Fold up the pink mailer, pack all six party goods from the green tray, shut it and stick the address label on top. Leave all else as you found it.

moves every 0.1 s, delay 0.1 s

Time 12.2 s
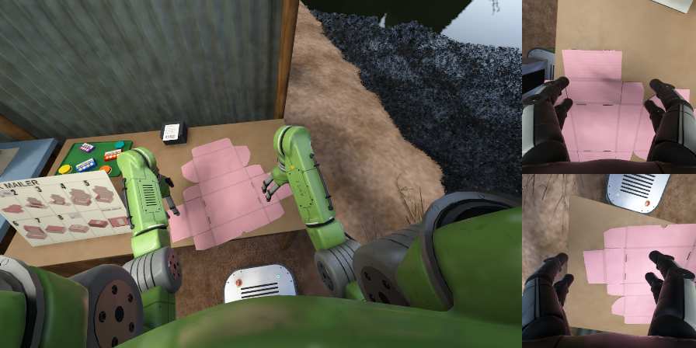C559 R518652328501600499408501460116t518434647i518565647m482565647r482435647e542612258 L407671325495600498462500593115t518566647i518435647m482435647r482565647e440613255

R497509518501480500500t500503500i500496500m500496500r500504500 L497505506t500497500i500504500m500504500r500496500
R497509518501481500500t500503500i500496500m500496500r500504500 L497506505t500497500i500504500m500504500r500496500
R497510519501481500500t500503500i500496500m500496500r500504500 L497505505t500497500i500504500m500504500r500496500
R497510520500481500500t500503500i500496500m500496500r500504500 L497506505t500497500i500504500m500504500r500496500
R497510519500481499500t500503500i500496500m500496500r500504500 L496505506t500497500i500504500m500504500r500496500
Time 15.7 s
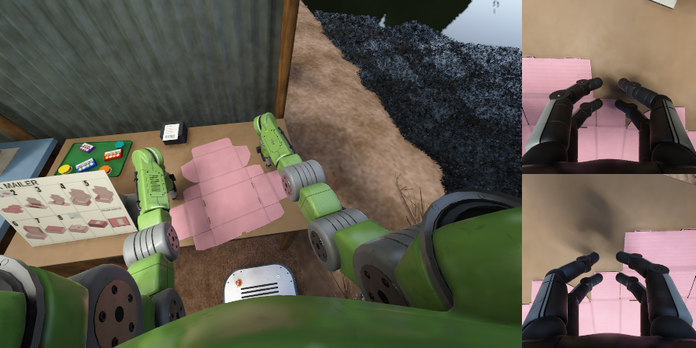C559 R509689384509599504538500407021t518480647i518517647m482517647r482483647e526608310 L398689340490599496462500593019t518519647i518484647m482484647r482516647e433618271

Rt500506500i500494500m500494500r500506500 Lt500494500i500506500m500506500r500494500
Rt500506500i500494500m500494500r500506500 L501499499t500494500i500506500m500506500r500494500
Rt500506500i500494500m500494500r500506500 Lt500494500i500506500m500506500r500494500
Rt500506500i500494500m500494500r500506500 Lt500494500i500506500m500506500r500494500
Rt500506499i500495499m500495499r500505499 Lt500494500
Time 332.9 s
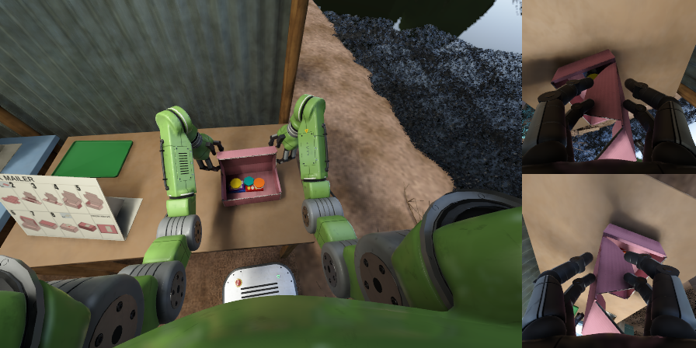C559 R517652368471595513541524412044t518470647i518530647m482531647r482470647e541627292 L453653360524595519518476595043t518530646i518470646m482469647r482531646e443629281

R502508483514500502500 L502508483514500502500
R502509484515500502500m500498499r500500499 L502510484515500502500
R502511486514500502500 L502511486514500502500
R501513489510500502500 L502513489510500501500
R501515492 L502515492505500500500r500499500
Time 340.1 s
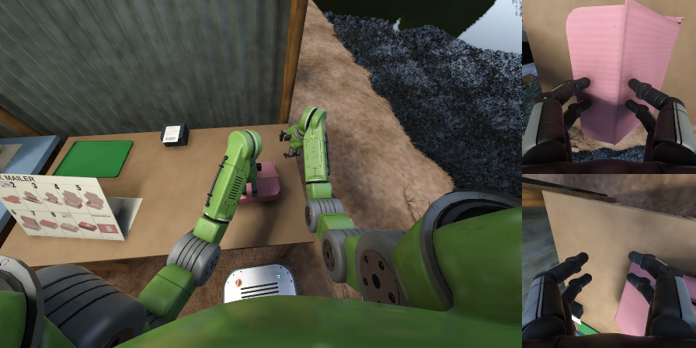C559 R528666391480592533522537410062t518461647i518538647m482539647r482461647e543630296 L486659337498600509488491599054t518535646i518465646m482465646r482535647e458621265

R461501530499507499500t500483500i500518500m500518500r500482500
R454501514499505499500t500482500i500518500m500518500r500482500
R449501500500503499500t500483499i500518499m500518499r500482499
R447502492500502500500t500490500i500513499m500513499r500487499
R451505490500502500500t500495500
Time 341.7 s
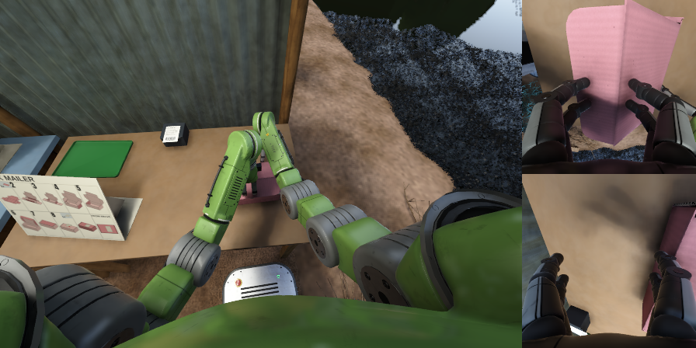C559 R493678396486594531513533406126t518426647i518573647m482573647r482426646e527624303 L486659337498600509488491599054t518535646i518465646m482465646r482535647e458621264

L499509501507500501500
L499510501507500501500m500500501
Rm500504498 L499511503507500501500
L499510504508500501500m500501501
Ri500502499 L499509506508500501500i500501500m500502500
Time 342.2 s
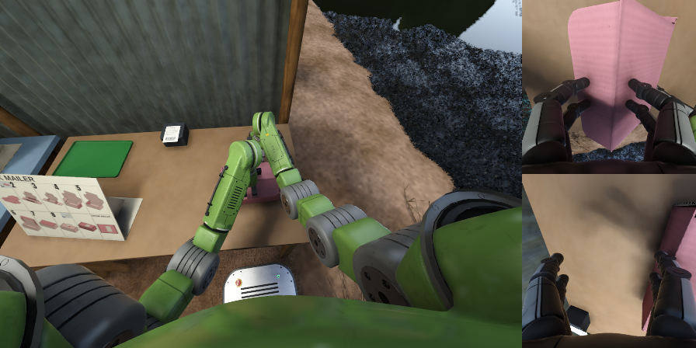C559 R493678396486594531513533406126t518426647i518573647m482573648r482426646e527624303 L486663339497598520488480597055t518535646i518464647m482463647r482535647e457626260

L499508507508500501500i500502500m500503500
L499507508508500502500m500504500
Rm500505497 L498507508508500502500
L499508504508500501500i500503500
Rm500506497 L500510499508500501500m500505500
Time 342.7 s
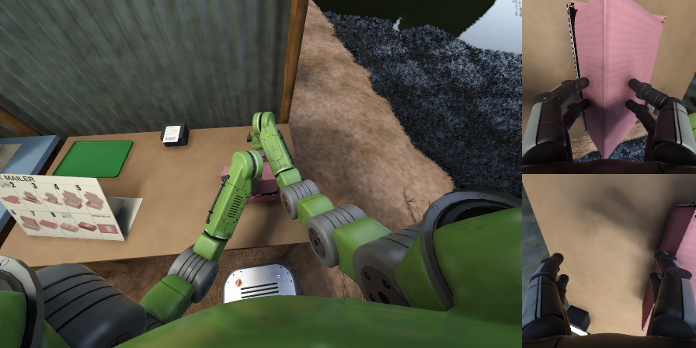C559 R493678396486594531513533406126t518426647i518573647m482572647r482426646e527624303 L485667343495595532489467594055t518535646i518464647m482463647r482535647e456631256

L500512495509500501500
Ri500502499m500507498 L500512494510500501500i500504500m500505499
L500512495510500501500
Rm500507497 L500510496508500501500
L500506498505500501500
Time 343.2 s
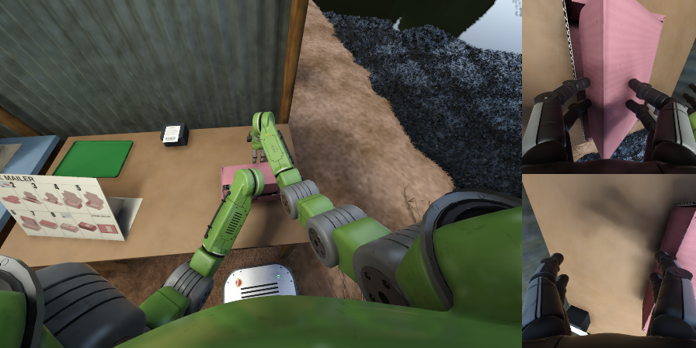C559 R493678396486594531512533406126t518426647i518574647m482573647r482426646e527624303 L485672341494589546489454588054t518535646i518465646m482465646r482535647e452635247

L500502499
Rm500507497 Lm500503500r500499500
Ri500502499
Rm500507497 L500501500499500500500i500502500
Ri500502500m500507497 L500500499493500499500
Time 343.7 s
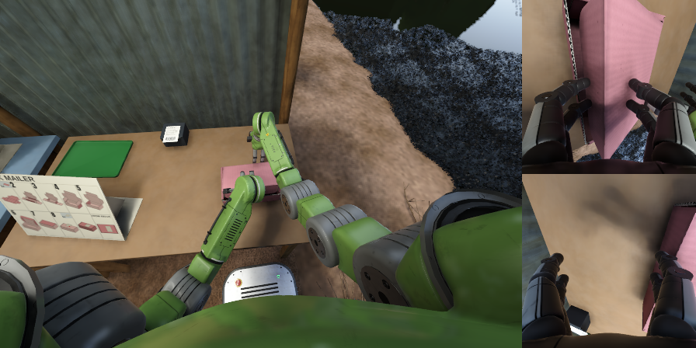C559 R493678396486594531512533406126t518426647i518574646m482573647r482426646e527624303 L485674341493587549490450586054t518535646i518466647m482466646r482536647e451636245

L500500497486499498500i500501500r500498499
Rm500507497 L500500497481499498500m500503500
L500501498479500497500i500503500
Ri500499500 L500502498479500497500t500495500i500508499m500508499r500492500
Ri500498500 L500503498480500497500t500494499i500509498m500509498r500490499
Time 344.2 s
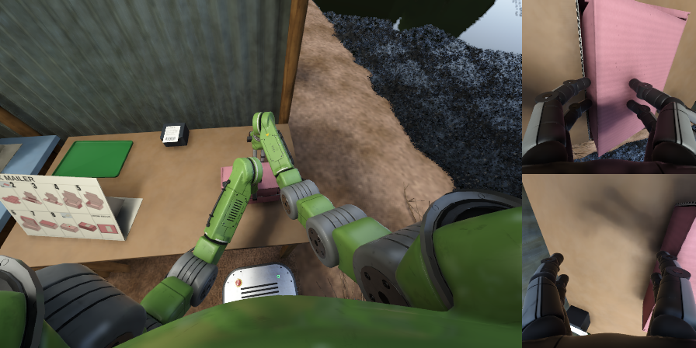C559 R493678396486594531512533406126t518426647i518576646m482575646r482426646e526624303 L485674339496597524488475596053t518536646i518466647m482466647r482537646e455632255

L500504498481500498500t500493499i500509498m500509498r500489499
Rm500503498 L500505498483500498500t500495499i500507499r500489499
L500506498485500498500t500504501i500494501m500495501r500499501
Rm500503499 L500505499487500498500t500506501i500491501m500491501r500504501
Rm500502499 L500505500490500499500m500492501r500507501
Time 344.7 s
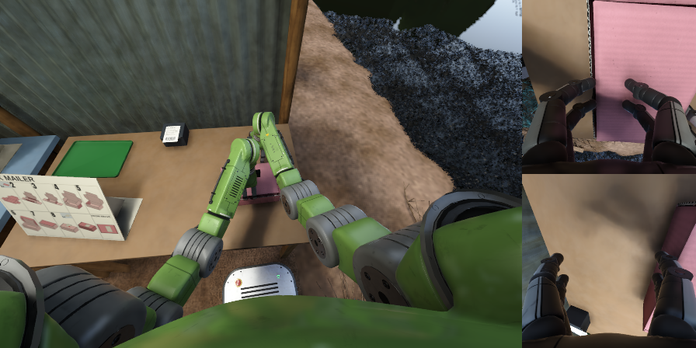C559 R493678396486594531512533406126t518426647i518574646m482576645r482426646e527624303 L486677338500600494487505599045t518531646i518470646m482470646r482530646e458626269

L500505500494500499500i500497500r500507501
Rm500501500 L499505499497500499500t500502500r500506501
Rm500501500 Lr500506501
L500504498
Rm500500499 Lt500503501r500507501
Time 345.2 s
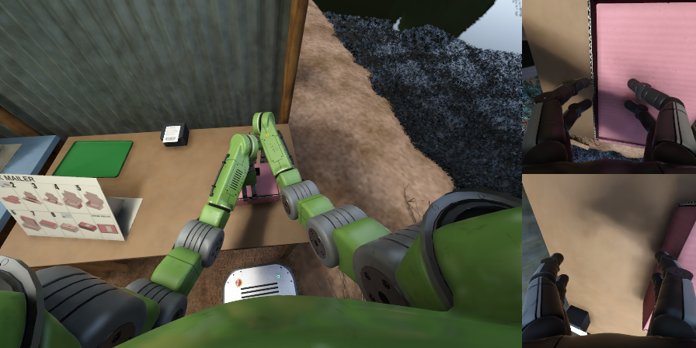C559 R493678396486594531512533406126t518426647i518574646m482576646r482426646e527624303 L486678338501599487488513598052t518534646i518465646m482465646r482533646e459623274

Rm500500499
Rm500500499 Lr500507502
R500497500t500503500i500497500m500497500r500503500 L499502499t500499501i500503500m500502500r500501501
R500482503t500508500i500491500m500491501r500509500 L498490499500500501500t500493500i500508500m500508500r500493500
R501466506t500511500i500488500m500486501r500512500 L495477501503500501500t500495500i500505500m500505500r500497500
R509460503t500510500i500488500m500487501r500511500 L490474505509499502500t500489498i500515497m500515497r500484497
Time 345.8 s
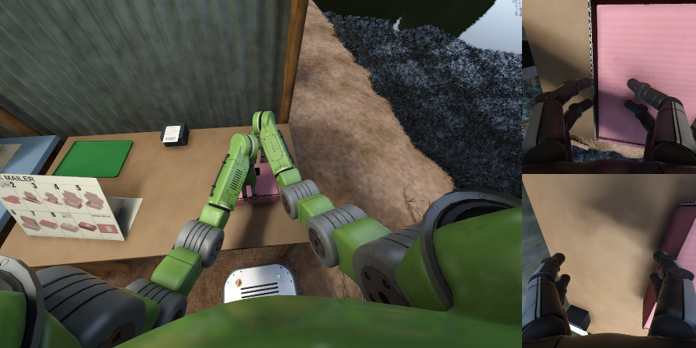C559 R493676396486594531512533406124t518430647i518570647m482571646r482430647e526623304 L485677338501599487487513598048t518532647i518468646m482468646r482533647e459623274

R519465497t500508500i500488500m500488500r500511500 L484481507515499503500t500480493i500529490m500529490r500470490
R529471491t500506500i500488500m500489500r500512500 L481487508518499504500t500497501i500502501m500502501r500498501
R535475489t500505500i500488500m500489500r500512500 L480489509519499504500t500500501i500500501m500500501r500500501
R538480488t500506500i500488500m500488500r500512500 L480490510519499504500t500507504i500489505m500489505r500512505
R539482487t500507500i500488500m500488500r500512500 L479490510518499504500t500503501
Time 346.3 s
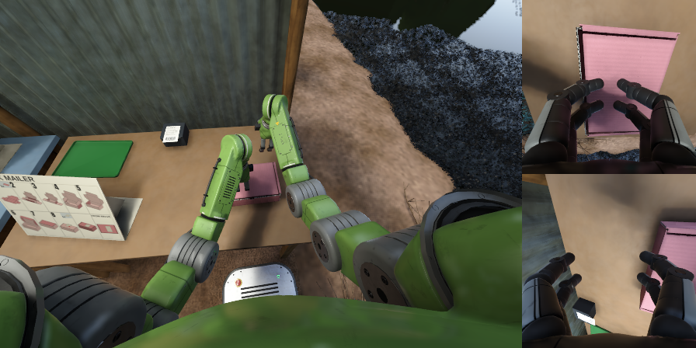C559 R504659395486594532512534407091t518444647i518550647m482551647r482449647e531623303 L477667343496599513486487598021t518520645i518482645m482482645r482517645e456626265

R538484483499500499500t500508500i500488500m500488500r500512500 L479490510518499503500
R535487477499501498500t500509500i500488500m500488500r500512500 L480490510519499503500
R530492470498501497500t500509500i500488500m500488500r500512500 L480490509519498504500i500499500
R525496465498501497500t500509500i500488500m500488500r500512500 L480491509519498504500
R522499461497501496500t500510500i500495500m500493500r500510500 L479491510519499504500
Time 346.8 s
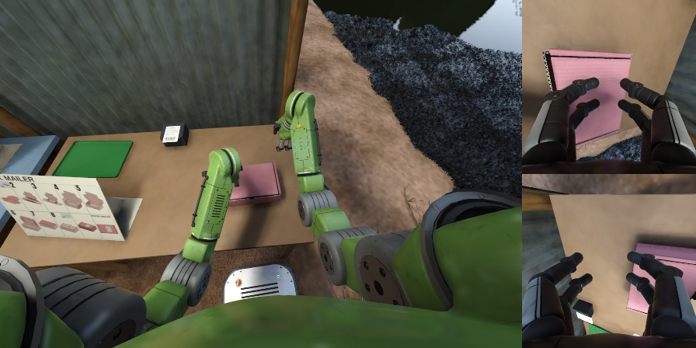C559 R522652384487594531512533406060t518456647i518533647m482533647r482467647e538627296 L467662350490589544485455588029t518523647i518478647m482478647r482523647e451632253

R519502459497501496500t500512500i500495500m500494500r500506500 L479491510519499504500
R517503458497501496500t500512500i500496500m500496500r500504500 L480491510520499504500
R517504457497501496500t500503499i500495499m500495499r500505499e505510469 L480491510520499504500
R517504457497500496500t500510497i500483495m500483495r500516495e505509468 L480491510519499503500
R516504460497500496500t500505500i500499500m500499500r500499500e504506469 L481491509518499503500
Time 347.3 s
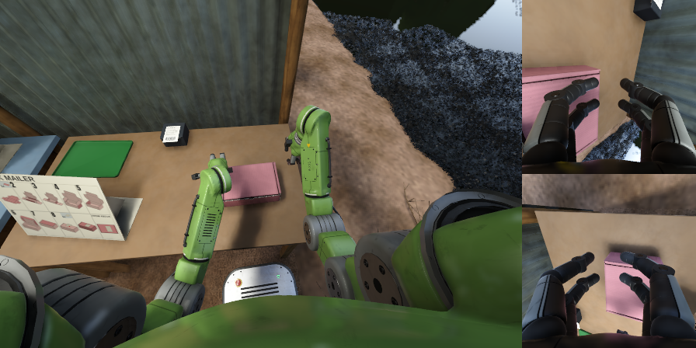C559 R532652364494596529512529405035t518472647i518523647m482523647r482477647e542632281 L456657357485569571488428568030t518523646i518477647m482477647r482523647e447637241

R510502474t500509498i500492497m500492497r500508497e502501480 L488495505512499502500
Rt500500501i500508502m500508502r500492502e500500493 L495498502
hold
hold
Ri500503501
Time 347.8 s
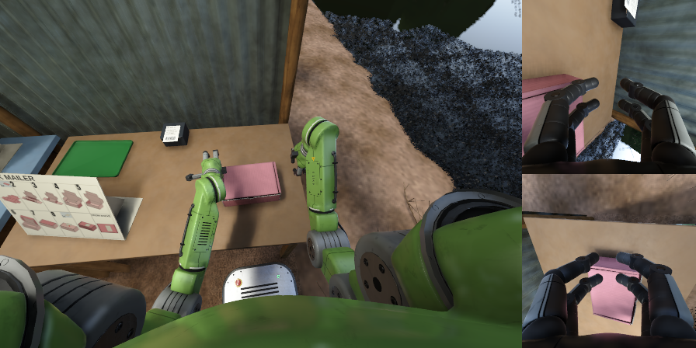C559 R536652354497596526513527404026t518478646i518520646m482520646r482480646e543634273 L451654360482556581489417555030t518523647i518477647m482477647r482523647e446639237

hold
R501499497
R501499497 L501499498
L501499498
hold
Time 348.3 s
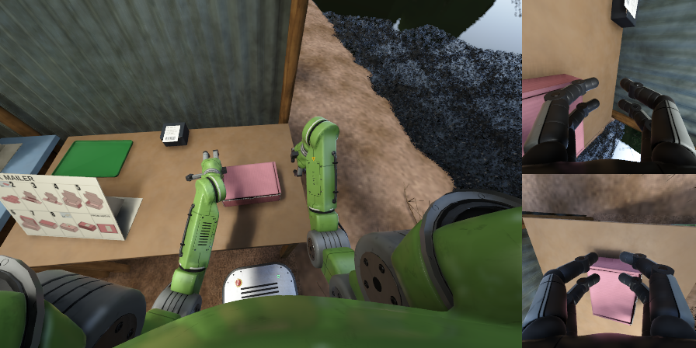C559 R536652353497596526513526404030t518477646i518523647m482523646r482477646e543634272 L451654360482556581489417555030t518523646i518477647m482477647r482523647e446639237

hold
hold
B501503500
B504511499
B509524498
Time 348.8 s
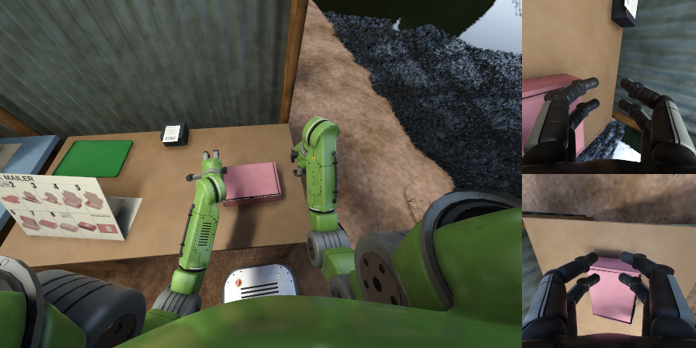C559 R536653353497597526513526404030t518477646i518523647m482523646r482477646e543634272 L451654360482556581489417555030t518523646i518477647m482477647r482523647e446639236

B514537498
B519547498
B522555497
L497501501500500500500 B523559496
B523561496
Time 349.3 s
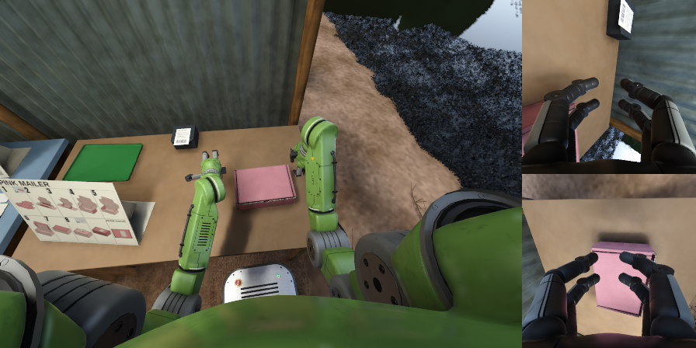C559 R535652353497596526513526404030t518477646i518523647m482523646r482477646e542634272 L450654360482556581489417555030t518523646i518477647m482477647r482523647e445639237

B522558497
B521554497
B518546497
B514537498
B510525499
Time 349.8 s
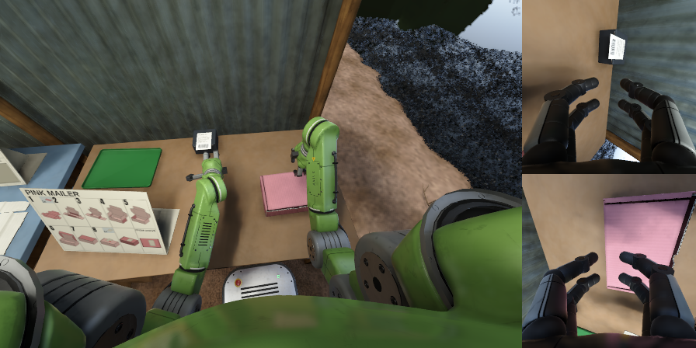C559 R537652353497597526513526404030t518477646i518523647m482523646r482477646e544634272 L452654360482556581489417555030t518523647i518477647m482477647r482523647e447639236

B505512499
hold
hold
hold
hold
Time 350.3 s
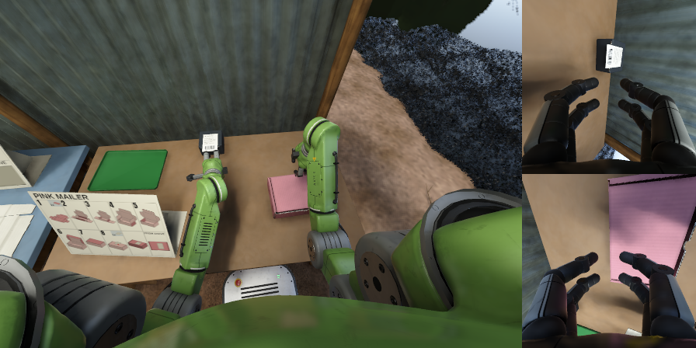C559 R537652353497596526513526404030t518477646i518523647m482523646r482477646e543634272 L452654360482556581489417555030t518523646i518477647m482477647r482523647e446639236

R497499500500500499500
hold
hold
hold
hold
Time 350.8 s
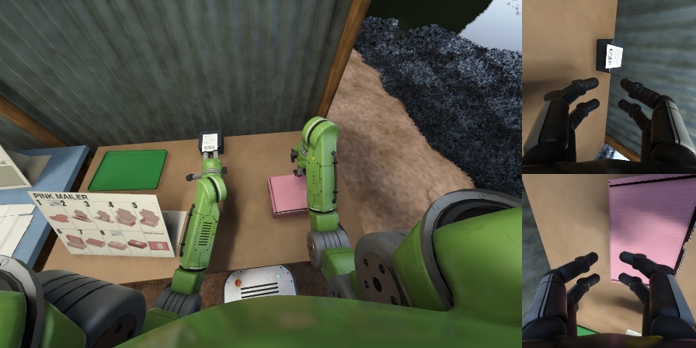C559 R537652353498597526513526404030t518477646i518523647m482523646r482477646e544633272 L451654360482556581489417555030t518523646i518477647m482477647r482523647e447639236

L489515511503501501500
L476531525506502501500
L469540531507502500500
L471536529507502500500
L482523517505501501500
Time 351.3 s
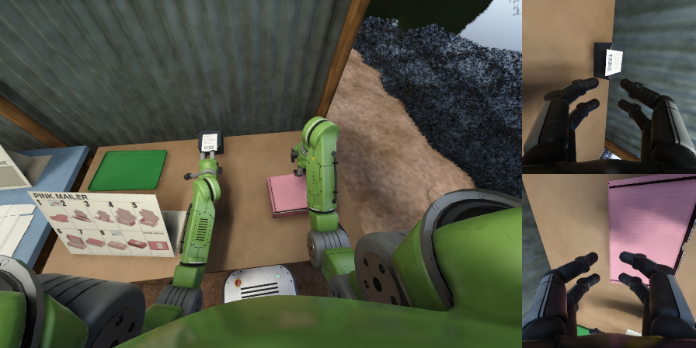C559 R536652353497596526513526404030t518477646i518523647m482523646r482477646e543634272 L443664369483551585491414550030t518523646i518477647m482477647r482523647e447641240

L493508505
L500500498501500500500
hold
L500500499
L499502502
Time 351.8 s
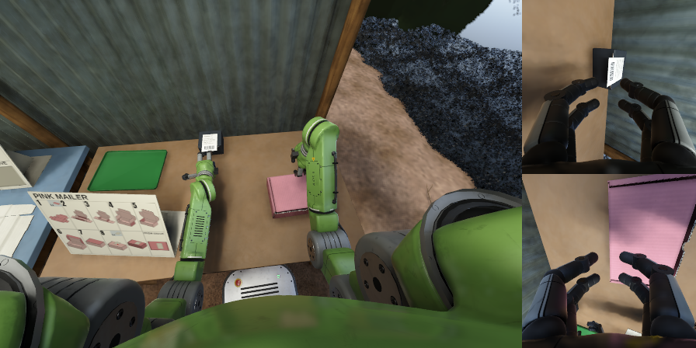C559 R536652353497596526513526404030t518477646i518523647m482523646r482477646e543634272 L439670373484547587491412546030t518523646i518477647m482477647r482523647e447642242

L496511513504500501500
L493520525507500502500
L492525531509500502500
L493522530509500501500
L494516526506500501500
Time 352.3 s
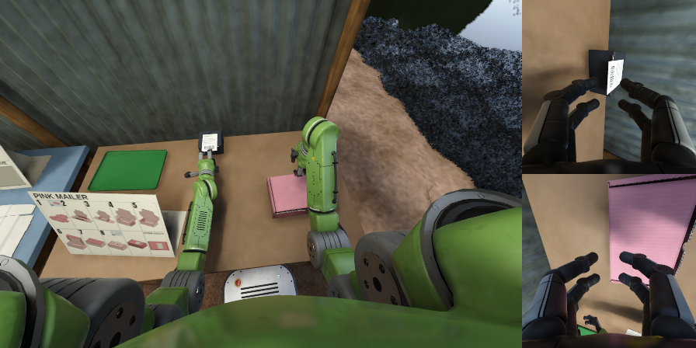C559 R536652353497597526513526404030t518477646i518523647m482523646r482477646e543633272 L437676382483539590493408539030t518523646i518477647m482477647r482523647e447642249

L495508522
L496504519
L497502517
L498501511
hold
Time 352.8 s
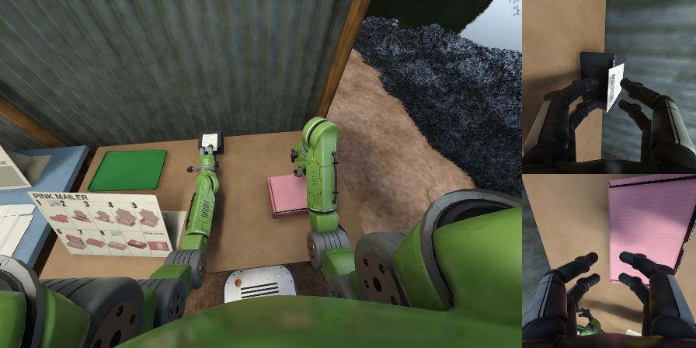C559 R536652353497597526513526404030t518477646i518523647m482523646r482477646e543634272 L434681394482534592494406533030t518523646i518477647m482477647r482523647e446641261

hold
hold
L500501502t500497500i500503500m500503500r500497500
L499502505t500495500i500505500m500505500r500495500
L499501504i500505500m500505500r500494500
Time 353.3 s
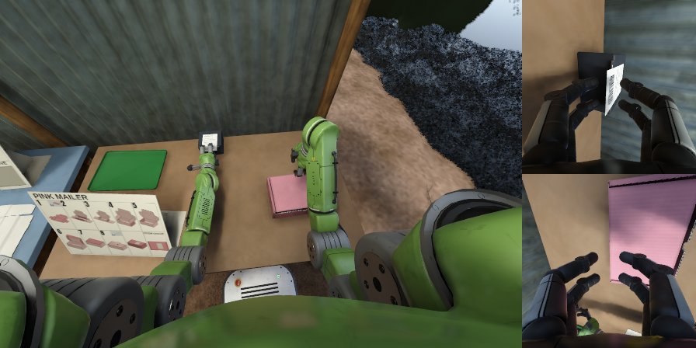C559 R536652353497597526513526404030t518477646i518523647m482523646r482477646e543634272 L434682396482534592494406534029t518522646i518478647m482478647r482522647e446641263

L500500501t500495500i500505500m500505500r500494500
Lt500495500i500505500m500505500r500494500
L500497499t500495500i500505500m500505500r500494500
L500488499t500495500i500505500m500505500r500494500
L500478499t500495500i500505500m500505500r500494500
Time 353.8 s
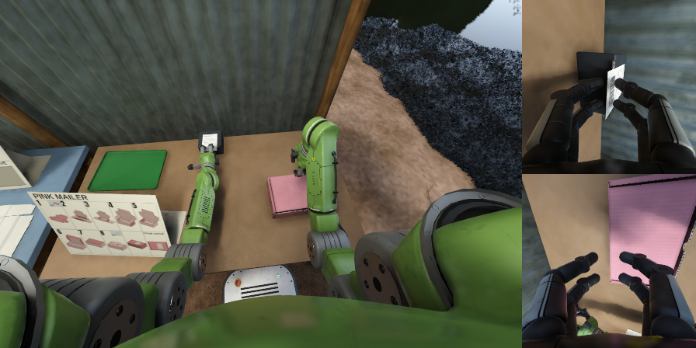C559 R536652353497597526513526404030t518477646i518523647m482523646r482477646e543634271 L434682397482534592494406534013t518514646i518485647m482486647r482514647e446640265

L500472498t500495500i500505500m500505500r500494500
L501470494t500495500i500505500m500506500r500494500
L503470483t500495500i500505500m500506500
L506469472t500499500i500502499m500502499r500497499
L510471463499500500500t500495498i500508497m500508496r500491496
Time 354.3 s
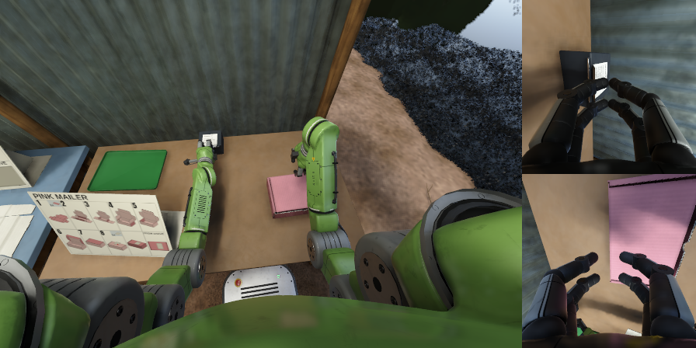C559 R536652353497597526513526404030t518477646i518523647m482523646r482477646e543633271 L435669394482534592494406534000t518507647i518492647m482492647r482506648e446640259

L514473459496500499500t500492496i500513494m500513494r500486493
L520478455492499498500t500490495i500515493m500515493r500485492
L526482454489499497500t500491496r500485493
L528485453486498497500i500513494
L527487456486498497500
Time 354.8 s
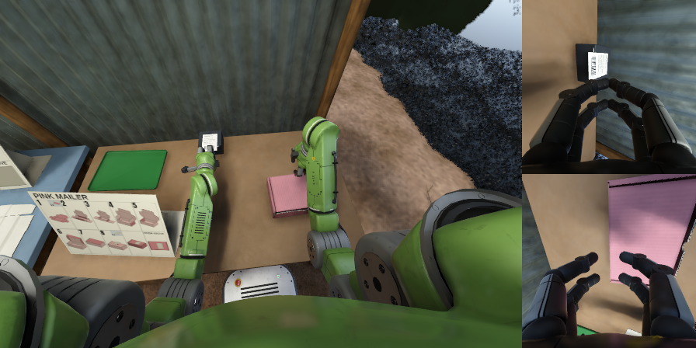C559 R536652353497597526513526404030t518477646i518523647m482523646r482477646e543634272 L443657373483544588491410543000t518505646i518494646m482494646r482505646e447640242

L518492471491499498500
hold
L500500498
hold
L498502501r500486493
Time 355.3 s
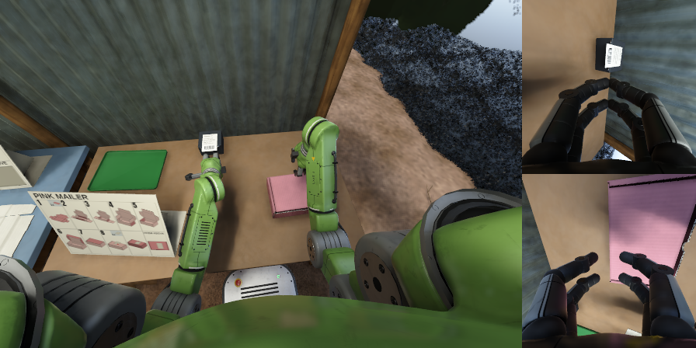C559 R536652353497597526513526404030t518477646i518523647m482523646r482477646e543634272 L450654361483556581489417554000t518505646i518494646m482494646r482505647e446638237

L493512512503500501500t500498498i500506496m500507496r500494496
L488524524506500502500t500509500i500493499m500494499r500508499
L484531530508501502500t500516500i500484500m500485500r500517500
L483532531509501502500t500515501i500484502m500484501r500517501
L483533531509501501500r500512501
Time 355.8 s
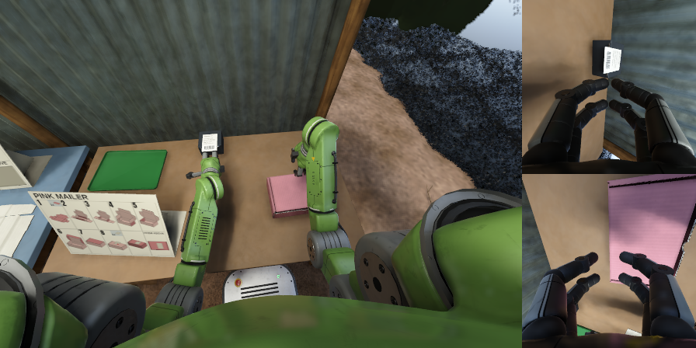C559 R536652353497596526513526404030t518477646i518523647m482523646r482477646e543634272 L446662370482550585490413549009t518514646i518489645m482489646r482511646e447640241

L484532530509501501500
L484531530509501502500i500498500
L485529529508501502500
L488522527505501501500
L492514524
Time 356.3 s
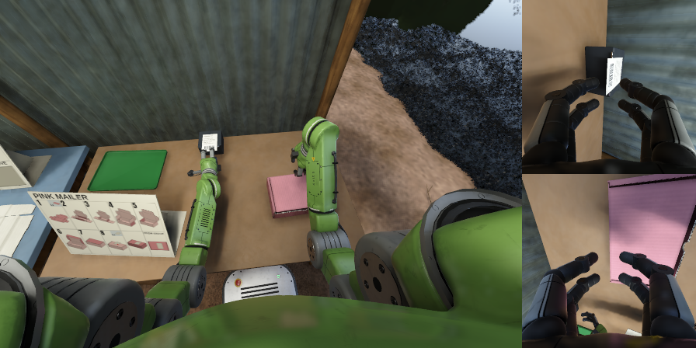C559 R536652353497596526513526404030t518477646i518523647m482523646r482477646e543634272 L438678386482536592494407536029t518523647i518478647m482477647r482523647e447642253

L495507522501500500500
L496505519
L498502511
hold
hold
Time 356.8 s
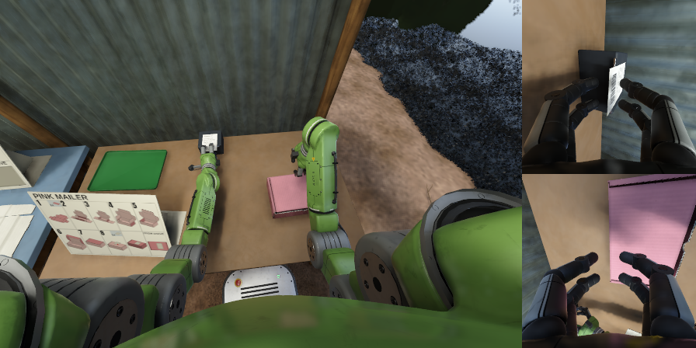C559 R536652353497597526513526404030t518477646i518523647m482523646r482477646e543634271 L435683397483534592494406533029t518523647i518477647m482477647r482523647e446640264

hold
L499499502t500497500i500503500m500503500r500497500
L497499505t500494500i500506500m500505500r500494500
L497498504m500505500
L499499501t500494500i500506500m500505500r500494500
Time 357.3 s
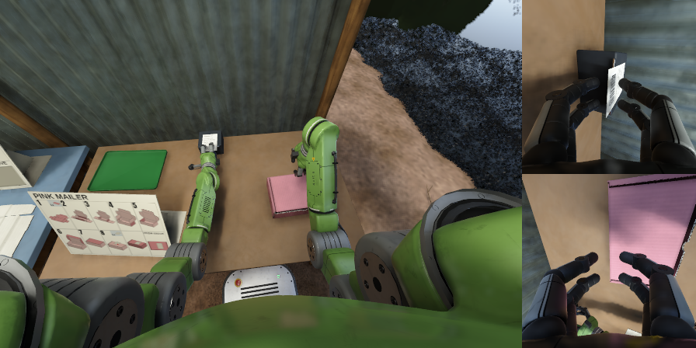C559 R536652353497597526513526404030t518477646i518523647m482523646r482477646e543634272 L435683398483534592494406534024t518520647i518480647m482479647r482521647e446640266

Lt500494500i500506500m500505500r500494500
Lt500494500i500506500m500505500r500494500
Lt500494500i500506500m500505500r500494500
Lt500494500i500506500m500505500r500494500
Lt500494500i500506500m500505500r500494500
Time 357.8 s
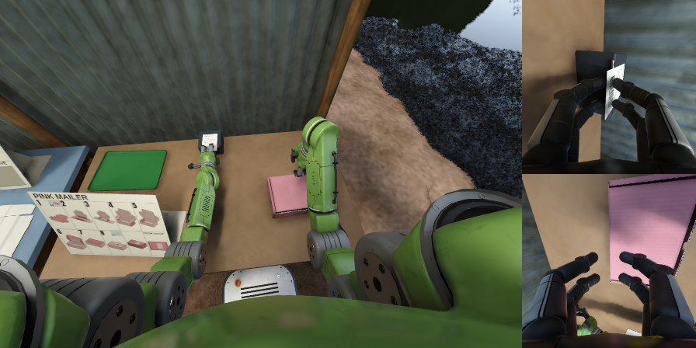C559 R536652353497597526513526404030t518477646i518523647m482523646r482477646e543634272 L434682398483534592494406534006t518510647i518488647m482486647r482512647e446640266

Lt500499500i500506500m500506500r500494500
Lm500506499
Lt500496498i500503498m500502499r500497498
Lt500490496i500509495m500508496r500489494
Lt500486493i500516491m500515492r500482490
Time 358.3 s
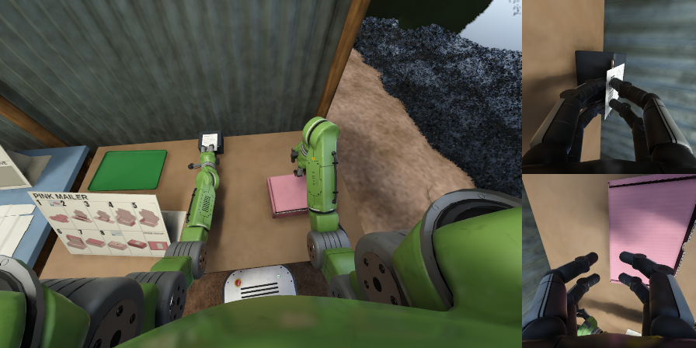C559 R536652353497597526513526404030t518477646i518523647m482523646r482477646e543634272 L434682398483534592494406534000t518508647i518493648m482492647r482508648e446640266

L500499499t500484492i500521489m500519490r500479489
L500492498
L500484498t500486493
L500479498m500517491
L501475497
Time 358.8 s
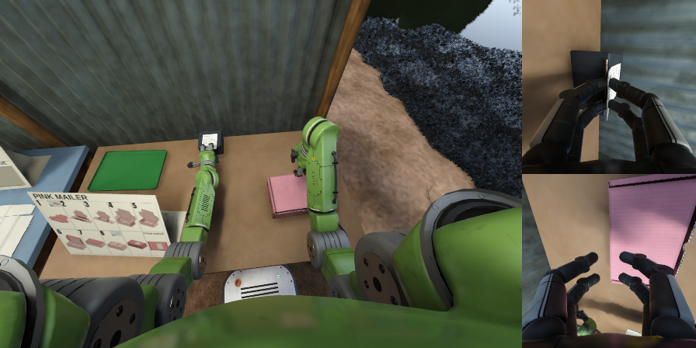C559 R536652353497597526513526404030t518477646i518523647m482523646r482477646e543633271 L434679398483534592494406534000t518505646i518494646m482494645r482505646e446639265

L502473491
L503473484
L505472476
L507473469500500500500
L511476463497500500500
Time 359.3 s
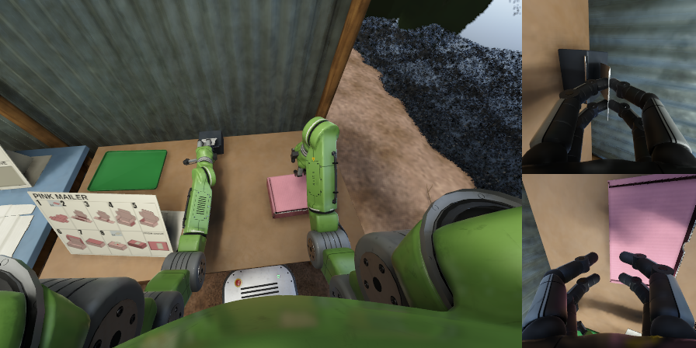C559 R536652353497597526513526404030t518477646i518523647m482523646r482477646e543633271 L436666392483534592494406534000t518505646i518494646m482494645r482505646e447639257

L516479460494499499500
L520483458491499498500
L523486457489499497500
L525487457488498497500
L523488460488498498500
